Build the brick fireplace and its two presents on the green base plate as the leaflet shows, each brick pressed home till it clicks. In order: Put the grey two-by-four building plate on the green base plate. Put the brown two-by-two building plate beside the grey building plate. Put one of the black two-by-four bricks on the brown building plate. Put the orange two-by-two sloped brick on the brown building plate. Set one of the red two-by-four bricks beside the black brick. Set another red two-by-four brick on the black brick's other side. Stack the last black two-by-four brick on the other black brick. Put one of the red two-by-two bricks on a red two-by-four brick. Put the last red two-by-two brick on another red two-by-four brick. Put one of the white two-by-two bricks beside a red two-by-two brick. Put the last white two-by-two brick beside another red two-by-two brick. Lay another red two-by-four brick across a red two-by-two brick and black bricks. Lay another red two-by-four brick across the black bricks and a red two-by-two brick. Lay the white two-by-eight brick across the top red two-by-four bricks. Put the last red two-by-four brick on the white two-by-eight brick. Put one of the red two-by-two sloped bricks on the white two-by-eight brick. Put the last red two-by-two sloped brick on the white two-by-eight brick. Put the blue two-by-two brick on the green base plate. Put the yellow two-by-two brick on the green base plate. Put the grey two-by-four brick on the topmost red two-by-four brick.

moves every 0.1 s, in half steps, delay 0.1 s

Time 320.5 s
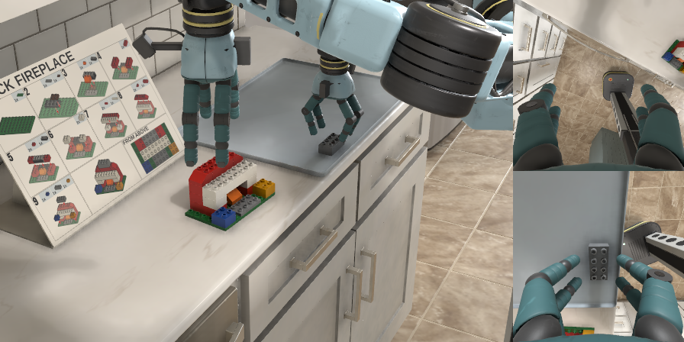C529 R534693641500600500586500450046t519469631i519531631m481533631r481468631e590596674 L483615481500600500508500600112t519566631i519434631m481434631r481566631e541574433

R503534499t500505500i500495500m500495500r500505500
R503522499t500505500i500495500m500495500r500506500
R503512499t500505500i500494500m500495500
Rt500505500i500494500m500494500r500506500
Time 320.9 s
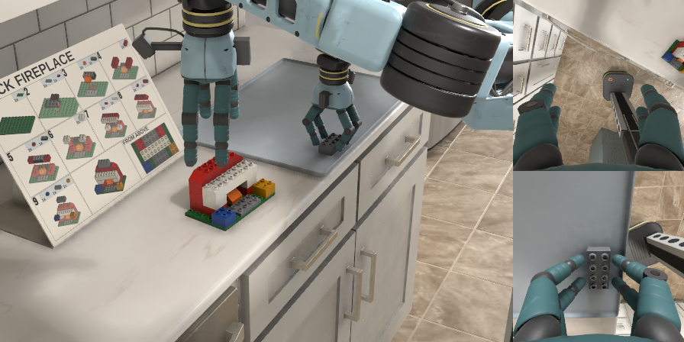C529 R534699641500600500587500450035t519475631i519525631m481527631r481474631e588599673 L483616481500600500508500600112t519566631i519434631m481434631r481566631e541574433

Rt500505500i500494500m500494500r500506500
Rt500502500i500499500m500494500r500506500
Ri500498499m500498499r500502499
Rt500506498i500490497m500492497r500508497
Rt500510497i500483495m500485495r500515495
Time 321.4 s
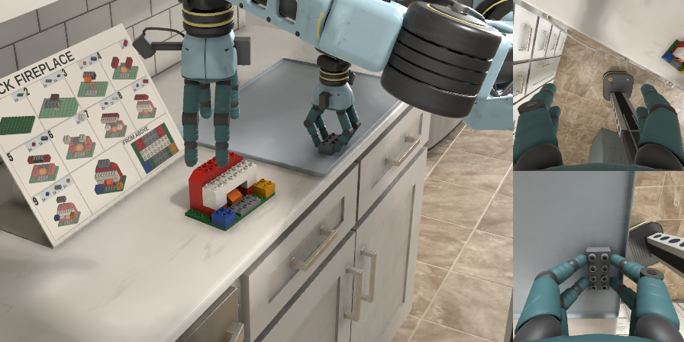C529 R534699641500600500587500450029t519478631i519523631m481523632r481478632e588599673 L483615481500600500508500600112t519566631i519434631m481434631r481566631e541574433

Rt500513495i500479492m500481493r500519493
Ri500480493
Ri500481493
hold
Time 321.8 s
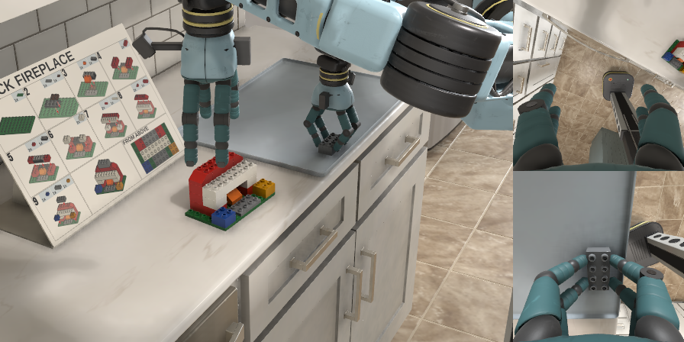C529 R534699641500600500587500450026t519479631i519521631m481521631r481479631e588599673 L483615481500600500508500600112t519566631i519434631m481434631r481566631e541574433

Rt500511497
hold
R503492499
R503480499
R499458497
R494432493
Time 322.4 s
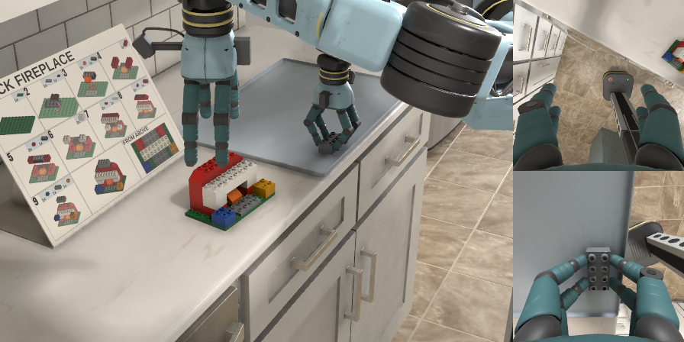C529 R534698641500600500587500450026t519479631i519521631m481521631r481479631e588599673 L483616481500600500508500600112t519566631i519434631m481434631r481566631e541574433

R478410480
R455396458
R430400436501502498500
R409414418501504498500e413558490
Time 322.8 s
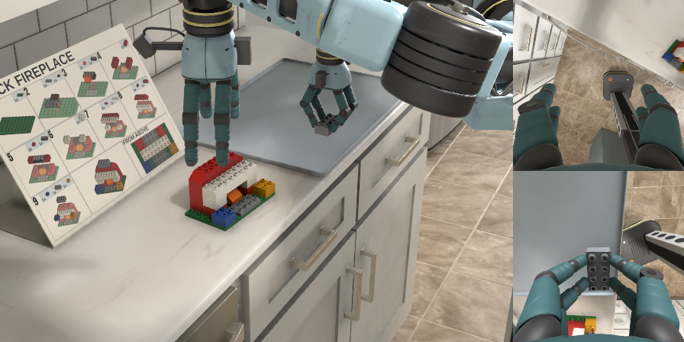C529 R531685638499600500586500450026t519479631i519521631m481521631r481479631e590595674 L483615481500600500508500600112t519566631i519434631m481434631r481566631e541574433

R395434405e383568479
R385450399500504500500
R383464393500506500500
R384474392500506500500
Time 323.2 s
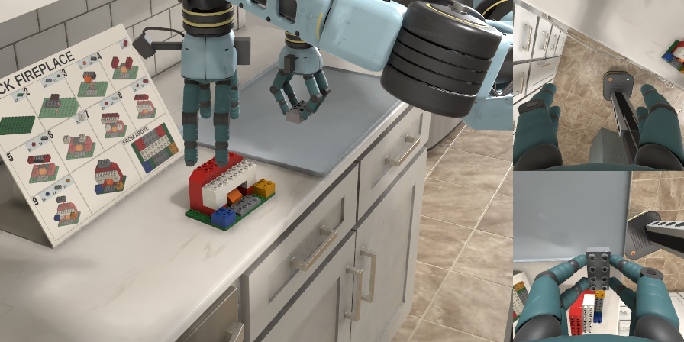C529 R514672623501600500585500448026t519479631i519521631m481521631r481479631e573605671 L483616481500600500508500600112t519566631i519434631m481434631r481566631e541574434

R384484392499506502500
R385492394499506502500
R393500400
R404508411501504503500
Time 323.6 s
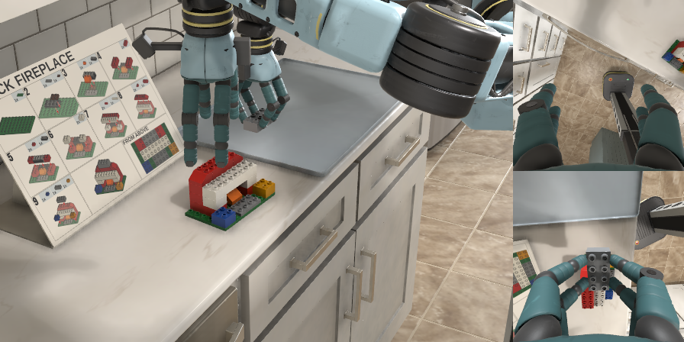C529 R491669603502600500583498444026t519479631i519521631m481521631r481479631e544615653 L483616481500600500508500600112t519566631i519434631m481434631r481566631e541574433

R422518428
R443530446
R464534467
R483532484
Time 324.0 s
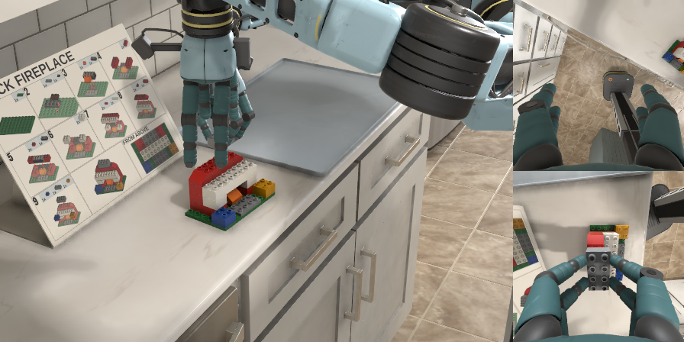C529 R478672591502600501582499443026t519479631i519521631m481521631r481479631e535617641 L483616481500600500508500600112t519566631i519434631m481434631r481566631e541574433

R495524496
R500514500
hold
hold
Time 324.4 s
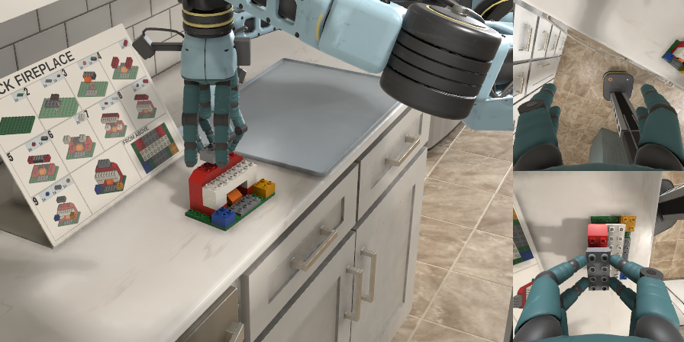C529 R476676590501600501582500443026t519479631i519521631m481521631r481479631e534619639 L483616481500600500508500600112t519566631i519434631m481434631r481566631e541574433

hold
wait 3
R503498503
hold
hold
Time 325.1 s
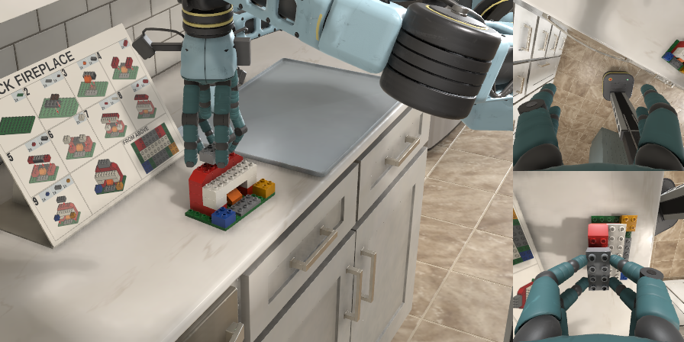C529 R476676590501600500582500443026t519479631i519521631m481521631r481479631e534619639 L483616481500600500508500600112t519566631i519434631m481434631r481566631e541574433

hold
R502502501500502500500t500514495i500476490m500478491r500522491
R501506498500504500500t499523490i500465481m500466483r500533483
R501508498t499526488i500461477m500462479r500538479
Ri500460477m500462478r500538478
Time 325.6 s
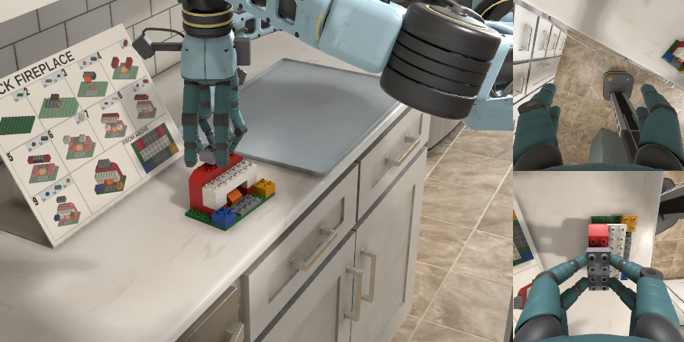C529 R476677590501600500582500442025t519479630i519521631m481521631r481479631e534619639 L483616481500600500508500600112t519566631i519434631m481434631r481566631e541574433

R502502501t500526488
hold
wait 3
R502500501497500501500
hold
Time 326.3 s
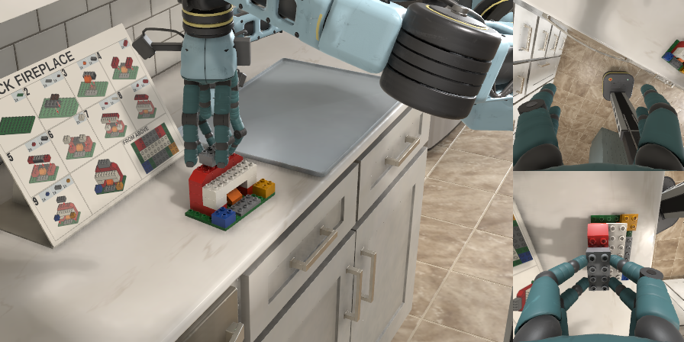C529 R476677590501600500581500442025t518480630i519521631m481521631r481480631e534619639 L483616481500600500508500600112t519566631i519434631m481434631r481566631e541574433

R502504501
R504508502
R504508502500502500500
R504504500
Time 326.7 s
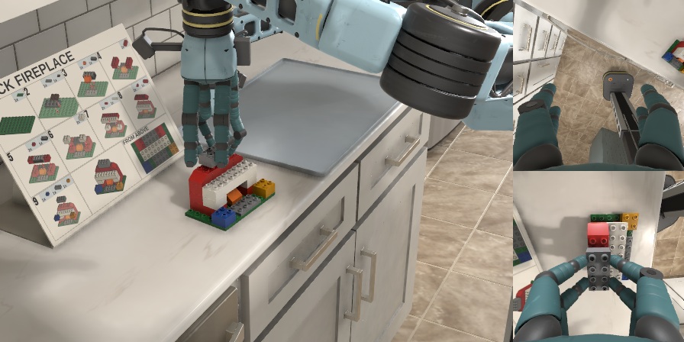C529 R476678590500600499581499442025t518480630i519521631m481521631r481480631e535619639 L483616481500600500508500600112t519566631i519434631m481434631r481566631e541574433

R505500498
hold
R500500500
R497500503
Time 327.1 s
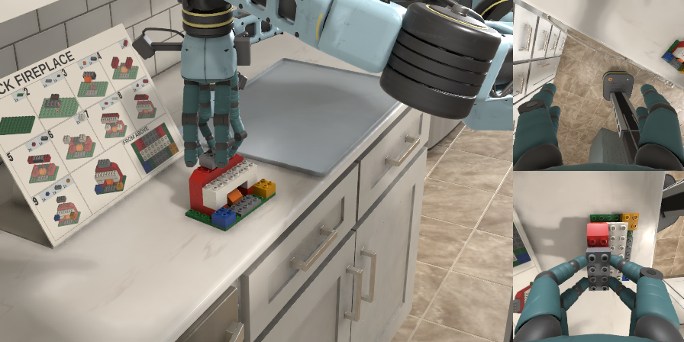C529 R476679589500600499581499441025t518480630i519520631m481521631r481480631e535620639 L483616481500600500508500600112t519566631i519434631m481434631r481566631e541574433

R498500505
R501500507
R505502504
R504506500
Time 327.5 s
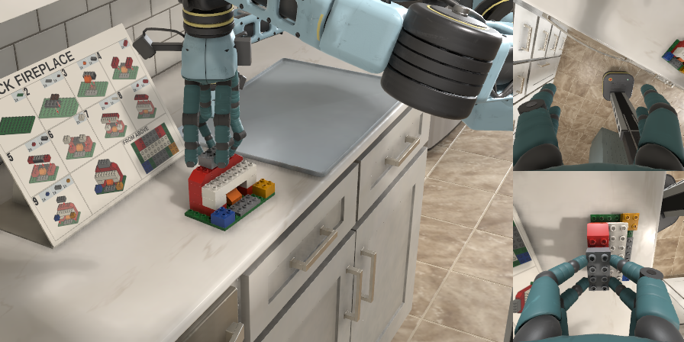C529 R476679590500600499581499441025t518480630i519521631m481521631r481480631e535620639 L483616481500600500508500600112t519566631i519434631m481434631r481566631e541574433

R505520498
R504532500
R504534500
R503526499
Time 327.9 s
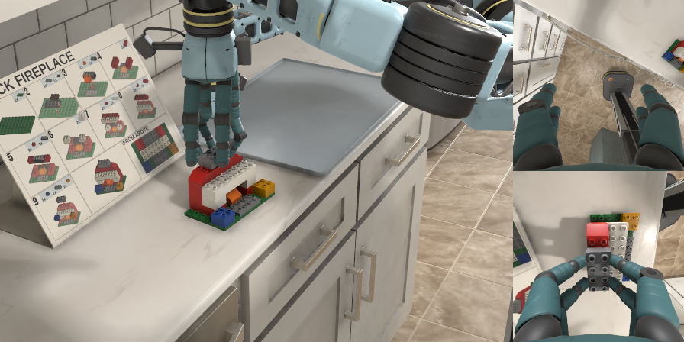C529 R476679590500600499581500441025t519480630i519520631m481521631r481480630e535620639 L483615481500600500508500600112t519566631i519434631m481434631r481566631e541574433

R504514500
R504502502
R504500502
hold
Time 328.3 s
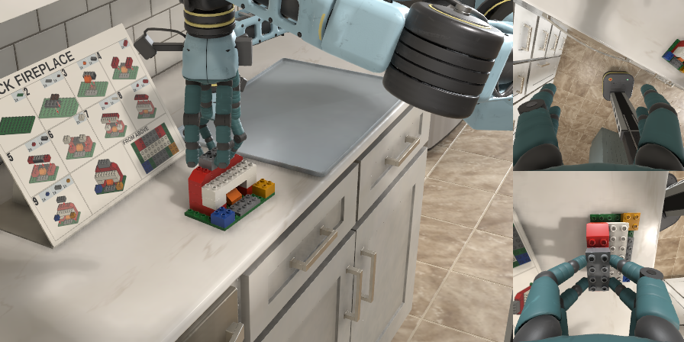C529 R476680590500600500581500441025t519479630i519520631m481521630r481480631e534620639 L483616481500600500508500600112t519566631i519434631m481434631r481566631e541574434

hold
hold
hold
hold
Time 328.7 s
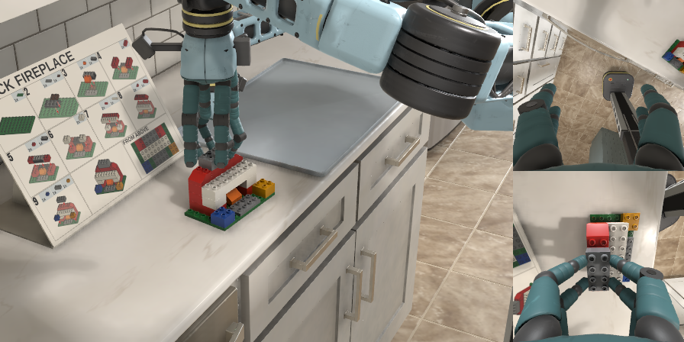C529 R476680590500600500581499441025t519479630i519520631m481521630r481480631e535620639 L483616481500600500508500600112t519566631i519434631m481434631r481566631e541574433

R504498500t500514496i500478492m500479492r500521492
R504496500t500499500i500499500m500499500r500499500
Rt500498500i500502500m500502500r500498500
R502492501t500496500i500504500m500504500r500496500
R502484501t500490500i500511500m500510500r500490500
R502474501t500476500i500524499m500523499r500476499
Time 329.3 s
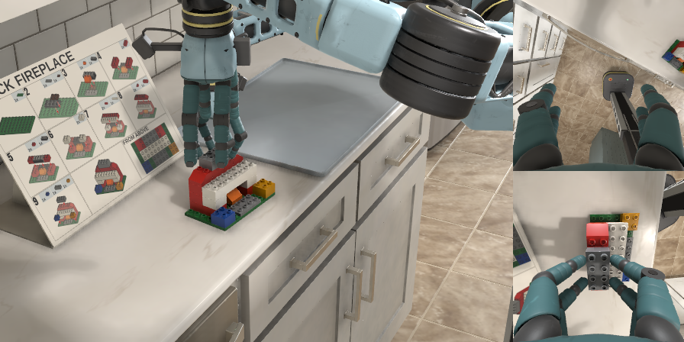C529 R476678590500600499581499441035t519474631i519525631m481525631r481475631e535620639 L483616481500600500508500600112t519566631i519434631m481434631r481566631e541574433

R504452502t500468500i500532500m500532500r500468500
R508430501t500470501i500534500m500535500r500465500
R525410502i500524500
R548406501t500489500i500514499
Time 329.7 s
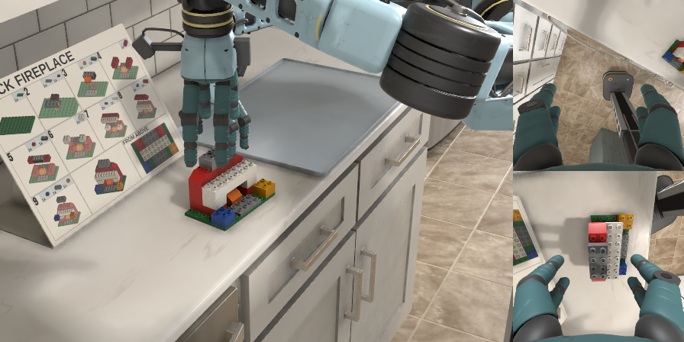C529 R476670590500600499581500441100t519441632i519557632m481557632r481442632e534617640 L483616481500600500508500600112t519566631i519434631m481434631r481566631e541574433

R575418505t500495499
R592442506
R592468506
R581486505
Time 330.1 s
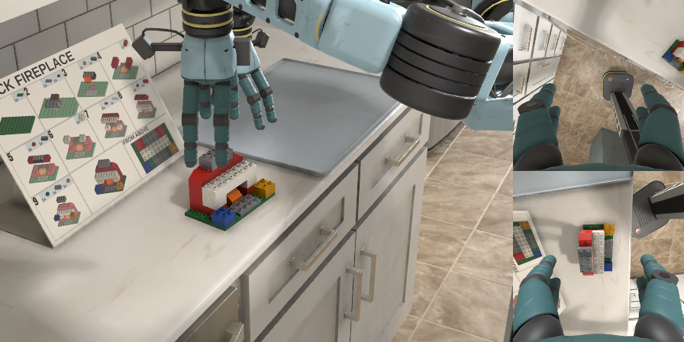C529 R488657590499600499581500441112t519434631i519566631m481566631r481434631e538613647 L483616481500600500508500600112t519566631i519434631m481434631r481566631e541574433

R560496503
R540498503
hold
R511500500
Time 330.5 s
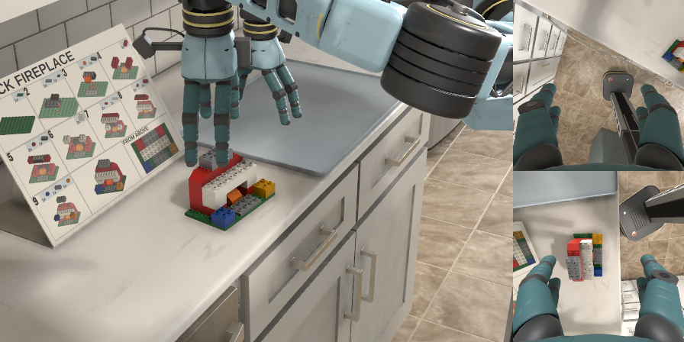C529 R498656591500600499581500441112t519434631i519566631m481566631r481433631e542613652 L483616481500600500508500600112t519566631i519434631m481434631r481566631e541574433

hold
hold
hold
hold
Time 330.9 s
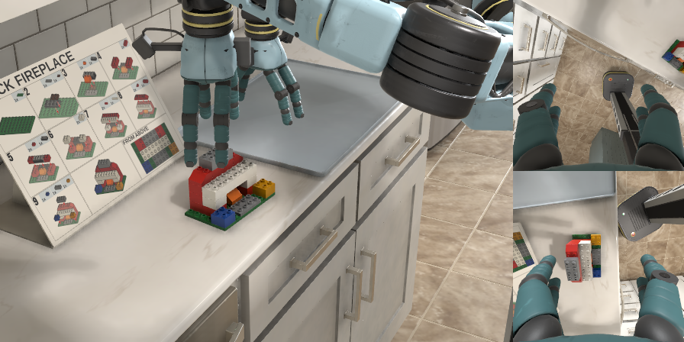C529 R498656590500600499581499441112t519434631i519566631m481566631r481433631e542614652 L483616481500600500508500600112t519566631i519434631m481434631r481566631e541574433

hold
hold
hold
hold
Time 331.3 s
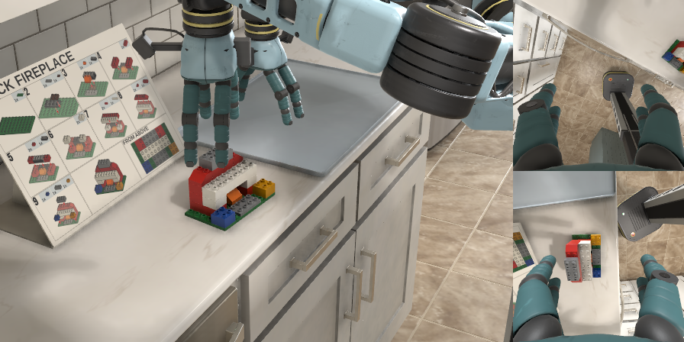C529 R498656590500600499581499441112t519434631i519566631m481566631r481433631e542614652 L483616481500600500508500600112t519566631i519434631m481434631r481566631e541574433

done
